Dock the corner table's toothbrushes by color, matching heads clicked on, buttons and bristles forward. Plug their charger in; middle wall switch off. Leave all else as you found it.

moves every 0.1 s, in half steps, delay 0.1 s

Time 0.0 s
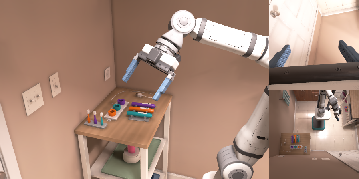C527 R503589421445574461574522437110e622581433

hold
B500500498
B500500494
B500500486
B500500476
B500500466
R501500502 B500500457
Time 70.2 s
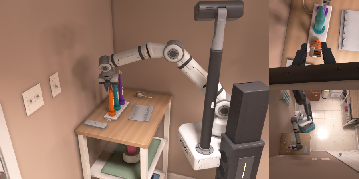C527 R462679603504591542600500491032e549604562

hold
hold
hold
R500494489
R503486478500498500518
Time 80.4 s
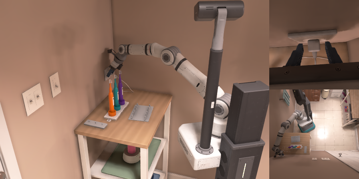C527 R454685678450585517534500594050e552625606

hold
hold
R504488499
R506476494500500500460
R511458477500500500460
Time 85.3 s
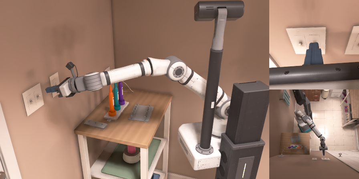C527 R401630507406524524525499597000e545612524

R457506509505506521500
R460508512503504514500
R468512511
R477516508
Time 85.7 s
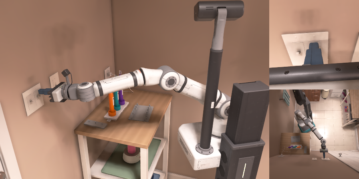C527 R392633509405511529529500596000e537623522

R489522504
R496526501
R500526500
R496526501
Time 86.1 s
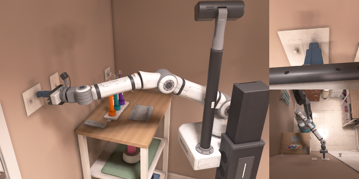C527 R390636509405510529529500596000e534628522

R497516503
R499506503
hold
hold
R508504506
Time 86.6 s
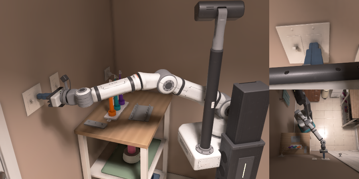C527 R390638509405510529529500596000e534628522

R522500509499500498540
R548492515499500498540
R570480518500500500540
R586474521500500500540
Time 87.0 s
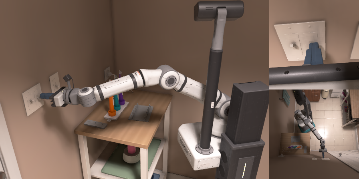C527 R394638511405511528529500596001e538620523

R586478521499502498540
R567482516499502498540
R544488510500500500540
R519496506500500500533
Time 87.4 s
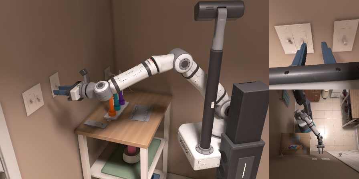C527 R411633515405511529529500596037e552603527

hold
hold
R500500500
hold
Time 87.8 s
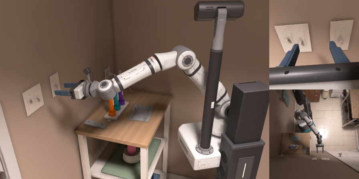C527 R414633516405511529529500596070e555601528

hold
hold
hold
hold
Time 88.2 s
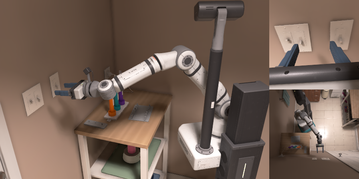C527 R414633516405511529529500596070e555601528

hold
hold
hold
hold
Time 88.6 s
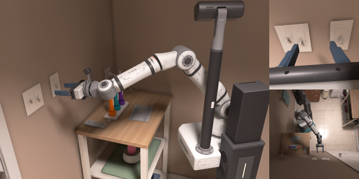C527 R414633516405511529529500596070e555601528

done
